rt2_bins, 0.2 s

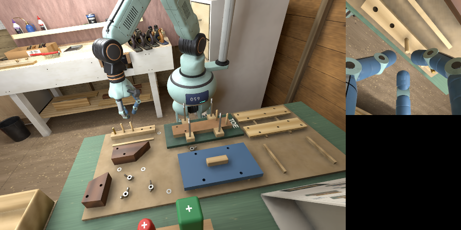R 346 -361 135, 0 0 -100, 27 -96 0, 22, tips 0 -19 147, 17 10 146, -17 9 147. Base. Camera 917 -214 522, -79 5 -61, 14 98 -11

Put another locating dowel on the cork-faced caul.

0 128 123 112 130 128 127 215 128 128 128 128 128 128 128 128 128 128 128 128
